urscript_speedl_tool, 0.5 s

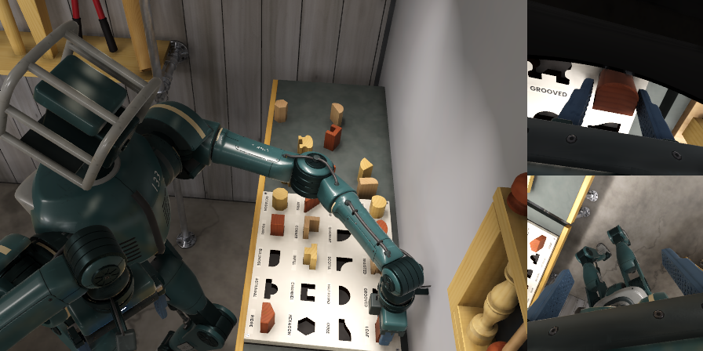R -204 756 361, 0 100 0, -77 0 -63, 110. L 268 1067 524, 0 100 0, -10 0 -100, 53. Base. Camera 1124, 0 74 67, 100 -1 0

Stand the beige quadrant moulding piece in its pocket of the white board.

speedl(in_tool([0.000, 0.000, 0.000, 0.00, 0.00, 0.00]), a=5) # right
rq_move(0) # right
speedl(in_tool([0.001, -0.002, -0.065, 0.00, 0.00, 0.00]), a=5) # left
rq_move(130) # left
set_base([0.000, 0.000, 0.000])
